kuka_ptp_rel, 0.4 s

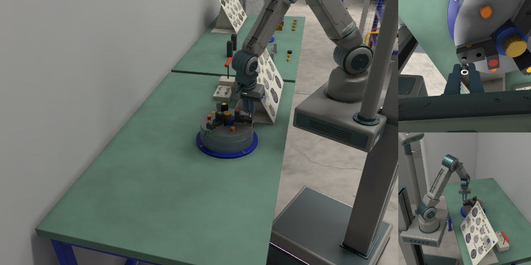R joints -46 31 22 112 -25 57 -18, 282 355 997, 6 -29 -95, 98 21 0, 12. Torso joints 595. Base. Camera -357 1366 1679, 56 -62 -55, -76 -65 -4

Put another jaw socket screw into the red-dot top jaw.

PTP_REL {A1 -0.23, A2 0.80, A3 -0.26, A4 0.07, A5 -0.44, A6 -0.78, A7 0.46}
GRIP(0.0)
